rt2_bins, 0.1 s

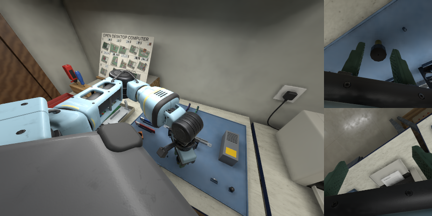R 331 -374 400, 0 0 -100, 0 100 0, 110. L 367 166 51, -1 0 -100, 44 90 0, 44. Base. Head 49 41. Camera 180 63 509, 49 56 -66, 75 -66 0

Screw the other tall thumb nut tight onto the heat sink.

0 128 128 128 128 128 128 0 128 128 128 128 128 128 245 128 128 128 128 128
